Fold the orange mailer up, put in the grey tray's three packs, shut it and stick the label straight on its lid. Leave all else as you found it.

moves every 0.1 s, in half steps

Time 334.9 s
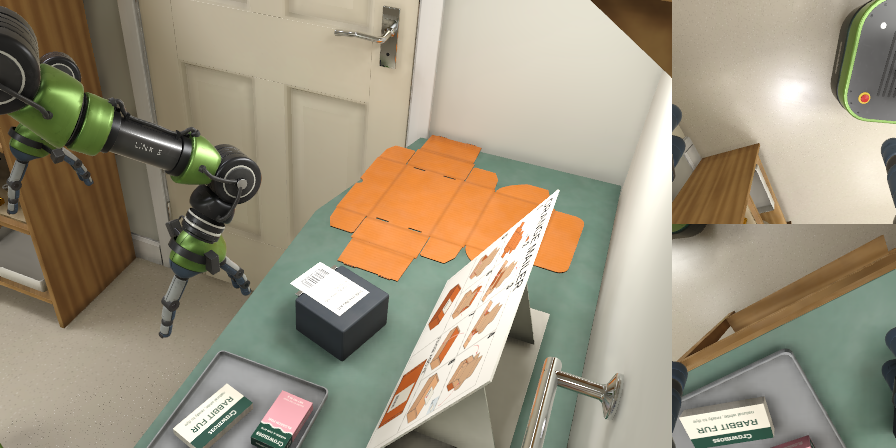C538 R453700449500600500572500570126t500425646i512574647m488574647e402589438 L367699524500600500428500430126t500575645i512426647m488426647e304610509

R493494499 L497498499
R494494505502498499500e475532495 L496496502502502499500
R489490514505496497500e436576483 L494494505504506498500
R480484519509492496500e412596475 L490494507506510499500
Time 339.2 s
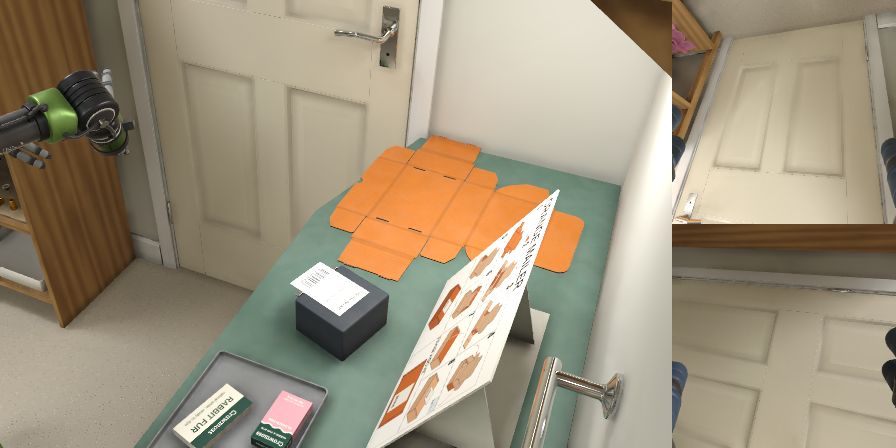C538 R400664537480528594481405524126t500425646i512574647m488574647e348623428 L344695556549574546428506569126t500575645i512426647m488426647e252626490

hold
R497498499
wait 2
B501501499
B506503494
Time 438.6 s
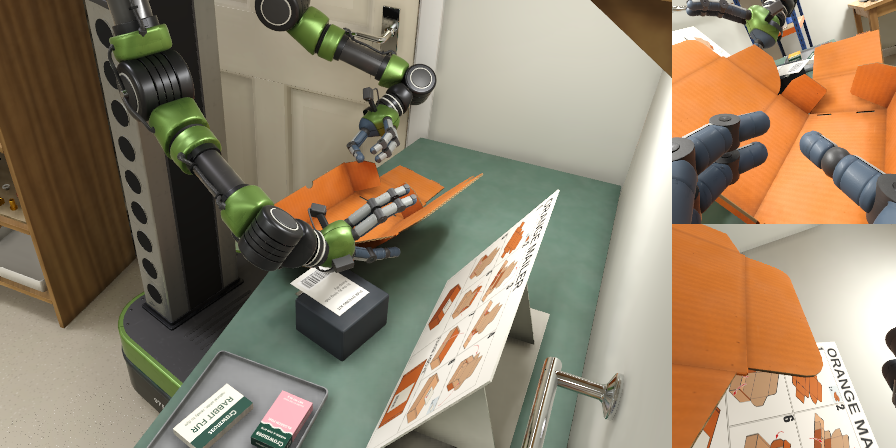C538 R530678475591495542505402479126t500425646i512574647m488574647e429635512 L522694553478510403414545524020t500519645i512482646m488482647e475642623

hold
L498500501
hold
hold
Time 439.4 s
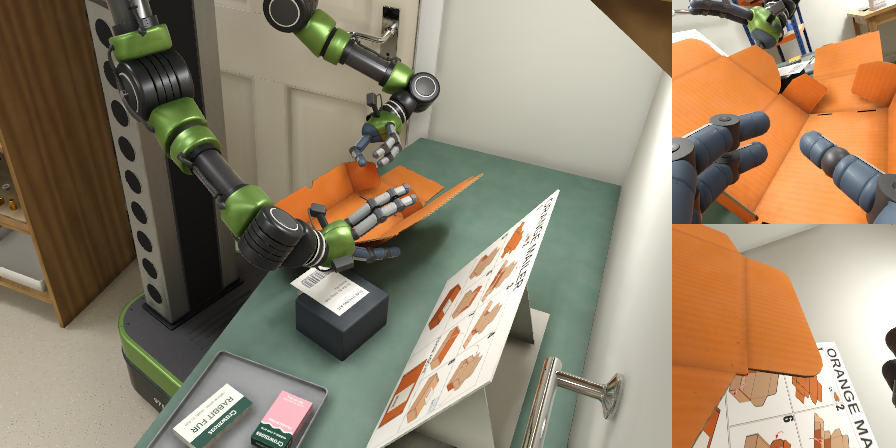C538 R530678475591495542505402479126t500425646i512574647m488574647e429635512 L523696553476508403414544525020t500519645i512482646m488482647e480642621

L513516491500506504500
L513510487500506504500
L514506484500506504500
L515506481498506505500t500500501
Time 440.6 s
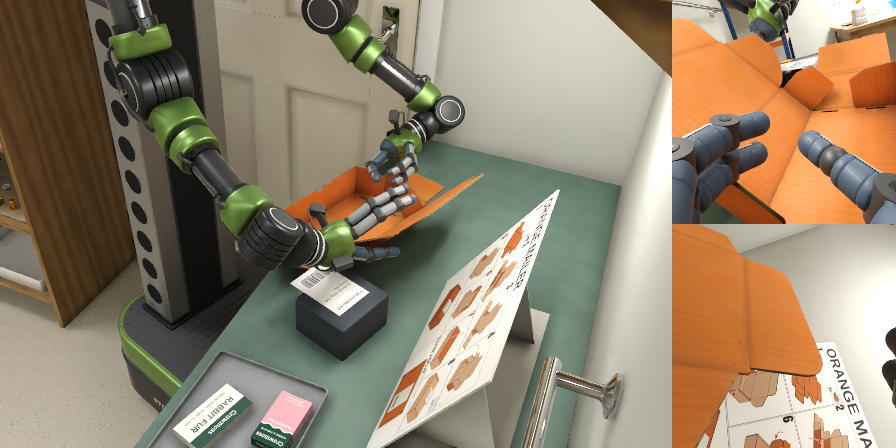C538 R530678475591495542505402479126t500425646i512574647m488574647e429635512 L531701545466506406413536534019t500518646i512482646m488482647e501639614

hold
hold
hold
R492490515497502504500 Lt500502500
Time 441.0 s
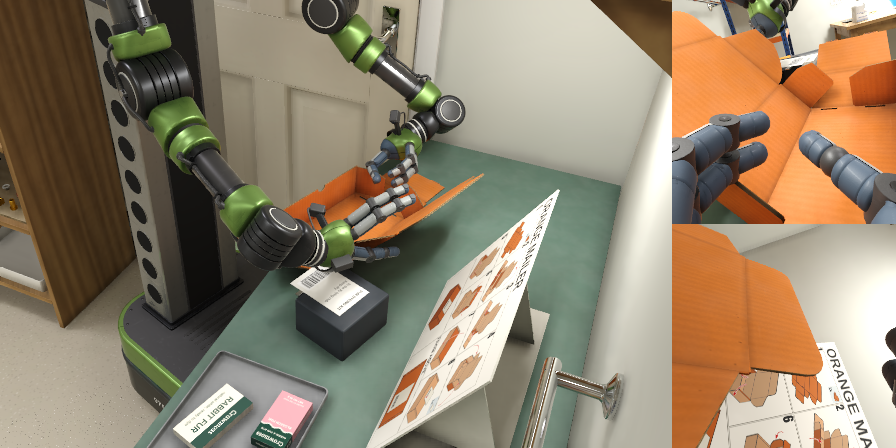C538 R530678475591495542504402479126t500425646i512574647m488574647e429635511 L531702544466508406413534535020t500519646i512482646m488482647e501639614

R479480530496502506500 Lt500502500
R470476544495502509500
R469476545497502508500
R469480545497500508500
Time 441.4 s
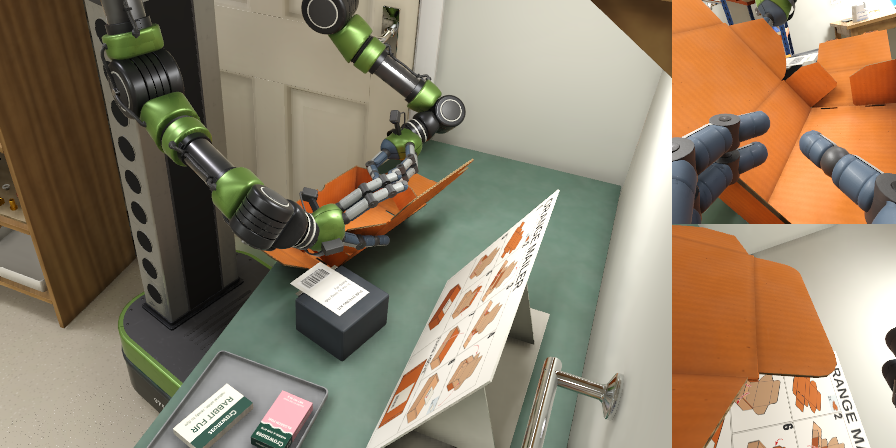C538 R526675481591500541509402481126t500425646i512574647m488574647e423639520 L531702544466508406413534535020t500519645i512482646m488482647e501639614

R469484545497500508500t500499500
R467486546
R464486545498500505500
R463486543
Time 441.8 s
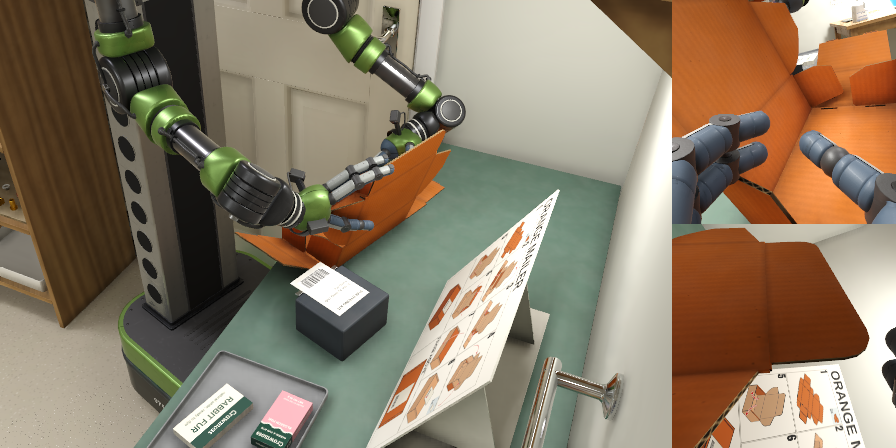C538 R520672488591505540513402483126t500424646i512574647m488574647e416641528 L531702544466508406413534535020t500519645i512482646m488482647e501639614

R461486542
R460488540t500501500
R461490537
R473494527
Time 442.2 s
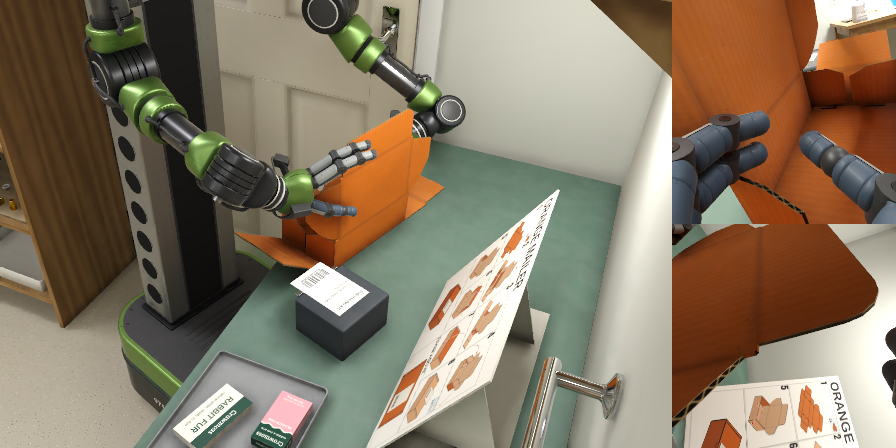C538 R513670495591506540514402483126t500425646i512574647m488574647e409642536 L531702544466508406413534535020t500519645i512482646m488482647e501639614

L498510501491500495500
L500514500493500504500t500502500
L500518500497498513500
R500500500 L502520499500498518500
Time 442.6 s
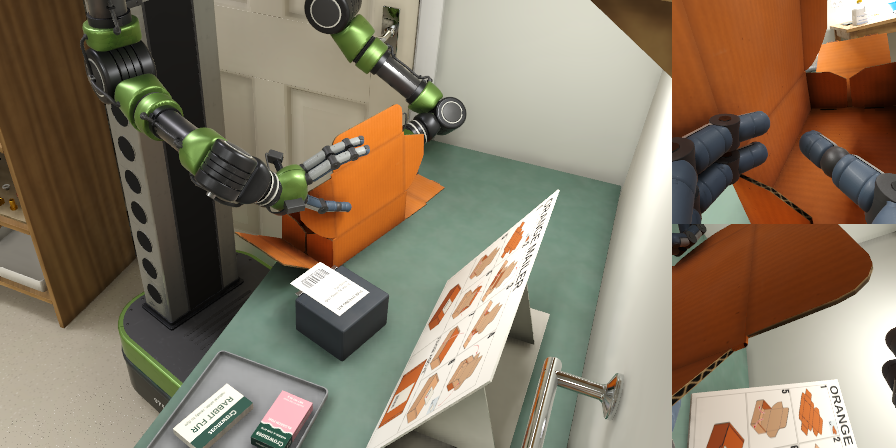C538 R511670497591506540513402483126t500425645i512574647m488574647e408642538 L531702544466508406411530535020t500519645i512482646m488482647e503639613

L500520500501498520500
L499520503501498520500
L499520503501498520500
hold
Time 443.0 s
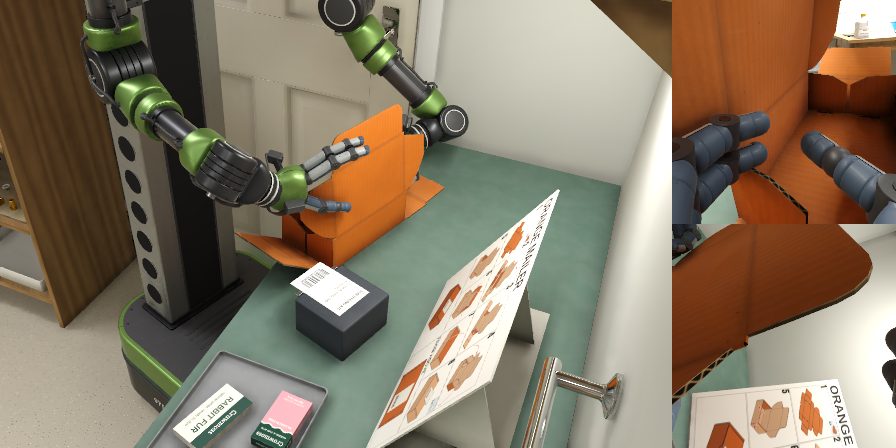C538 R511670497591506540513402483126t500425646i512574647m488574647e408642537 L532704544466506406407515535021t500520645i512482646m488482647e511636610

L496516502499500507500
hold
Lt500499500
Rt500499500 L495516503
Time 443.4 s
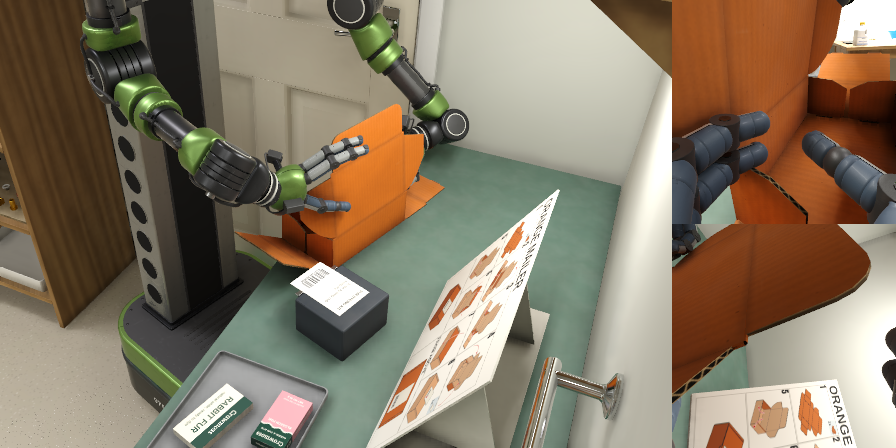C538 R510670497591505540513402483126t500425646i512574647m488574647e408642537 L532704544466504406407514535021t500521645i512482646m488482646e515634609

hold
hold
R504502500
R506504499
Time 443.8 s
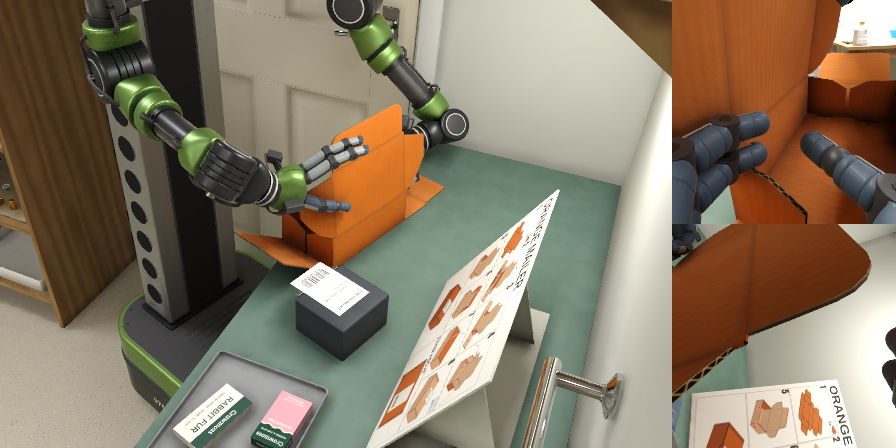C538 R510670497591505540513402483126t500425646i512574647m488574647e408642537 L532704544465504406407514535021t500520645i512482646m488482647e514635609

Rt500500499 Lt500499500
hold
hold
hold
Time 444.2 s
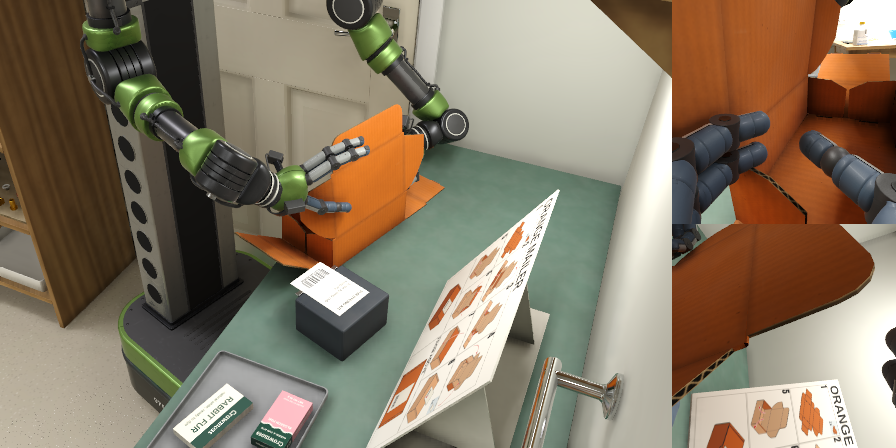C538 R511670497591505540513402483126t500426645i512574647m488574647e408642537 L532704544465504406407514535020t500519645i512482646m488482647e514635609

R486494467496502497500t500499500 L496516502503498501500
R466488436494504496500 L497514504502500499500
R446484418490504494500
R431484425490504494500 L499514503500500500500
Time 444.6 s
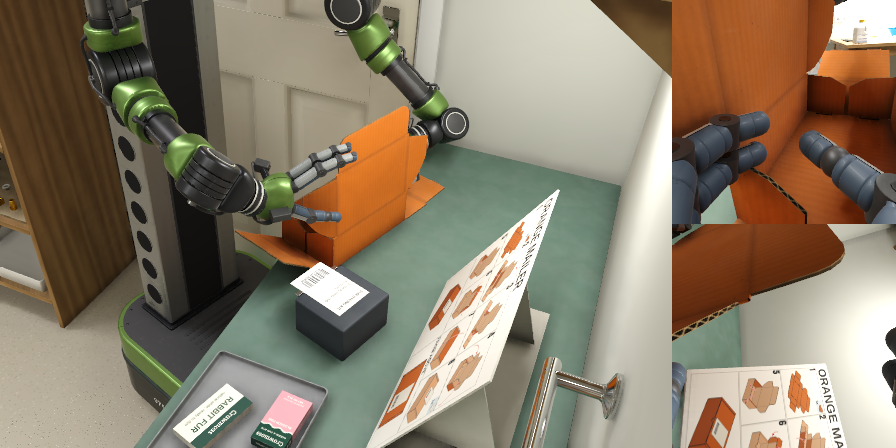C538 R504668487592505539510401487126t500424645i512574647m488574647e409642535 L532704544465505406408515535020t500519645i512482646m488482647e513635610

R415486446489504492500
R404488474489504492500
R410492522489506492500
R429496564490504494500 L496514502500500500500
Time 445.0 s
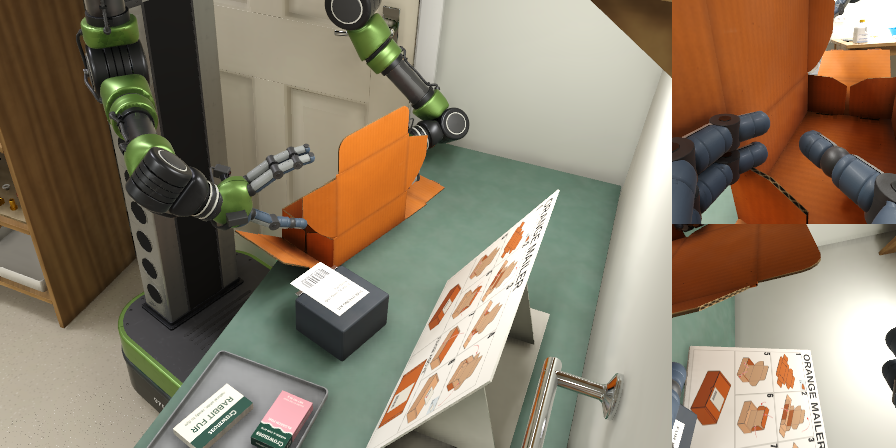C538 R488666484593503536505400493126t500424645i512574647m488574647e406642540 L532704544465505406408516535020t500519645i512482646m488482647e513635610

R467498590490504494500
R502498590490504494500
R534500555492496493500
R550502511493488495500
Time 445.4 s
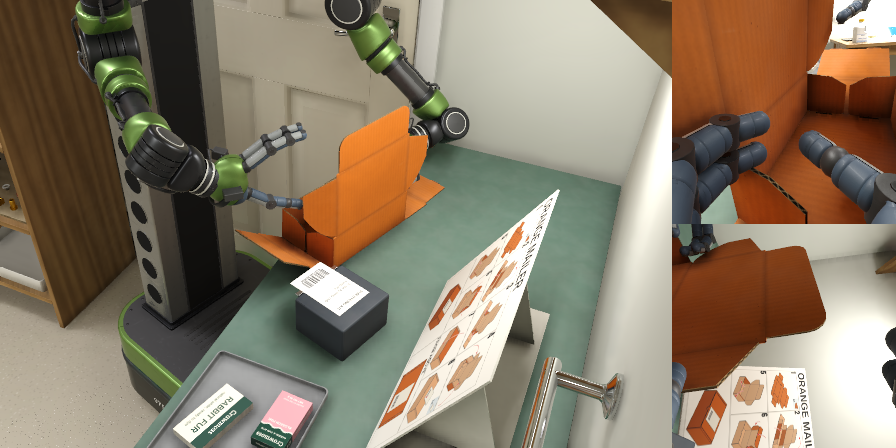C538 R487666496594501534502400498126t500424645i512574647m488574647e399640554 L532704544465505406408516535020t500519645i512482646m488482647e513635610

R550502471496474497500 Lt500501500
R541502453499464498500 Lt500501501
R534502447500464500500
R535502449500468500500
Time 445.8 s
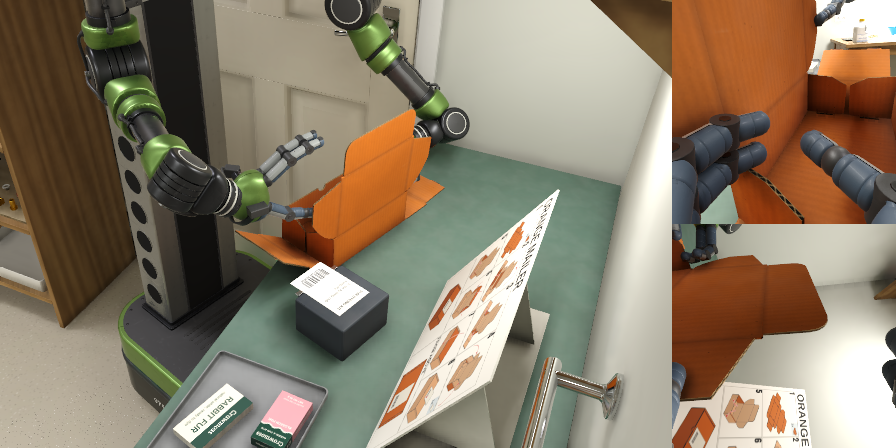C538 R495666490585500553500400500126t500424645i512574647m488574647e407642539 L532704544465505406408516535021t500520646i512482646m488481647e513635610

R540502455498480501500t500501501
R546502462 Lm500501500
R540502473498496501500 Lt500500499
R529502481 Lt500499499
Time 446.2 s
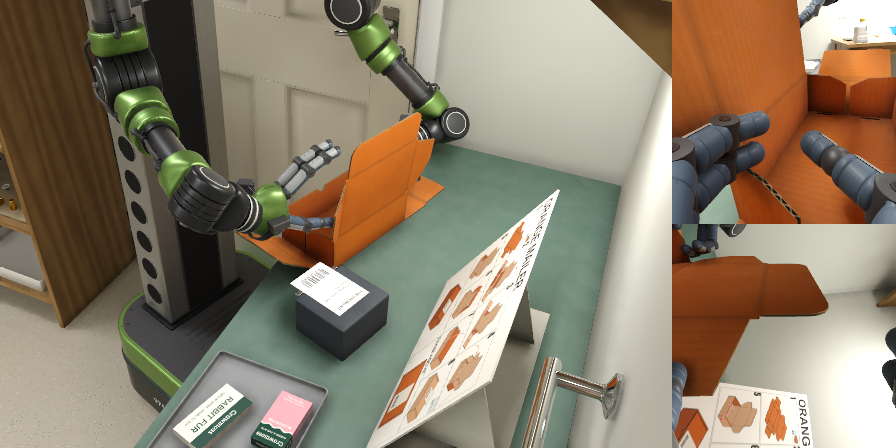C538 R501666484581500559500400500126t500425646i512574647m488574647e414641526 L532704544466505406408516535022t500520646i512482646m488480647e513635610

R508502480t500501500
R492502475 Lm500504499
R476500465
R470500461 Lm500505499
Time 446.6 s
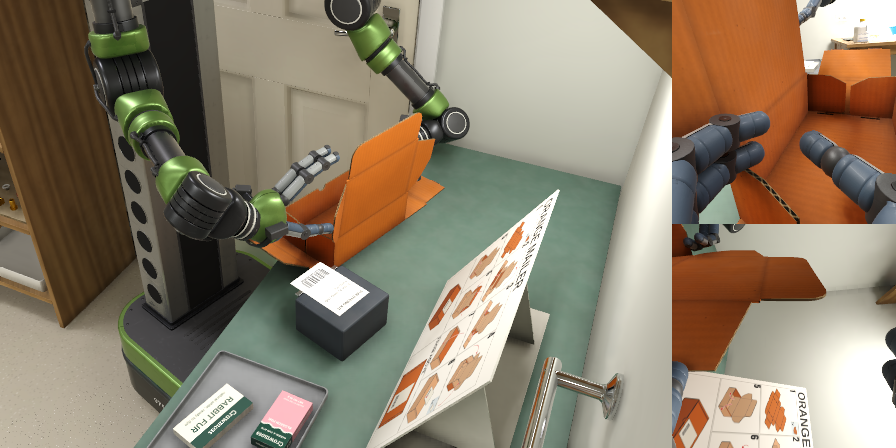C538 R500666480581500559500400500126t500426646i512574647m488574647e415640523 L532704544466505406408516535021t500519645i512482646m488480647e513635610

R477500471
hold
R498500496t500499500 Lm500502500
hold
hold
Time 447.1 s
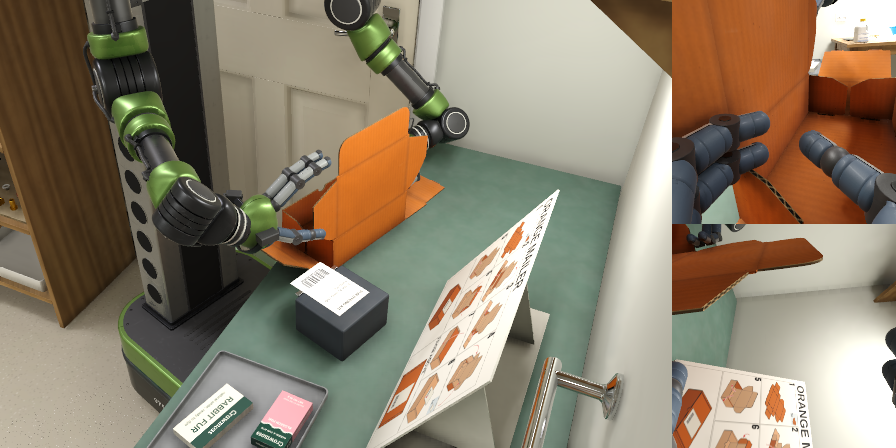C538 R497666476581500558500400500126t500425646i512574647m488574647e415640521 L532704544466505406408516535019t500519645i512482646m488483646e513635610

R492502479
R478502464 Lm500501501
R452502466501502502500
R428506486499504503500 L495514503
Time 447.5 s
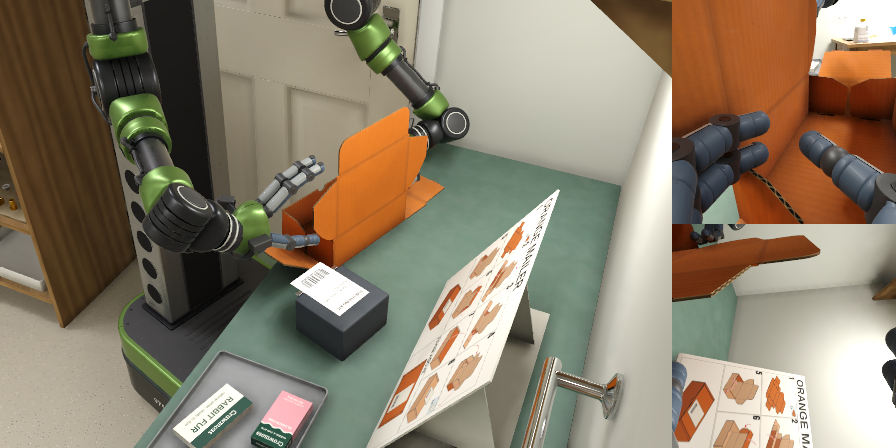C538 R493667472581501558500400500126t500425646i512574647m488574647e415639518 L533704544466505406408516535019t500519645i512482646m488483647e513635610

R411508504497506504500
R401512516495506503500 Lm500500501
R401520520 Lm500499500
R405530525497504504500 Lt500501500
